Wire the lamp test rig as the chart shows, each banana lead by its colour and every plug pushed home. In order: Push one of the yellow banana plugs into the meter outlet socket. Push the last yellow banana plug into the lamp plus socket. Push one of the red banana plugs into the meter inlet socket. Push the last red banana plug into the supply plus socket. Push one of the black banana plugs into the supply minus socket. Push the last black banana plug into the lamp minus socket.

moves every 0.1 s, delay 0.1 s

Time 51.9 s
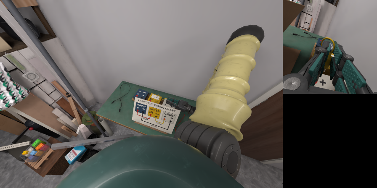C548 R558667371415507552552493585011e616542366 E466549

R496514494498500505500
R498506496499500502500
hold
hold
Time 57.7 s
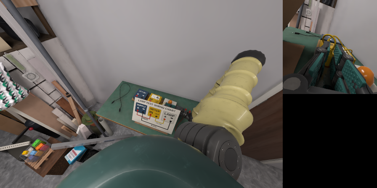C549 R556682370415502553553500585012e632565357 E466549

hold
hold
hold
hold
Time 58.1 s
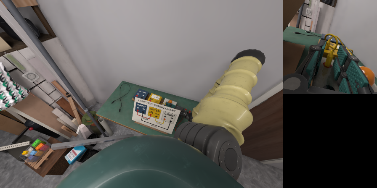C548 R557682370415503552552500585027e632564358 E466549

R504498497
R508496494500500500503
R513494491501500498500e495489504
R517492488502500494503
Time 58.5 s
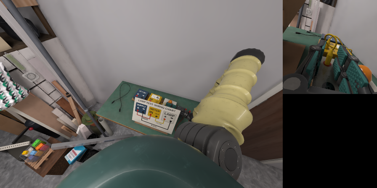C549 R559681369415503552553500585029e631563359 E466549

R523487484502499489500
R526485483503498483500
R526482484504497477500
R525482485505496472500
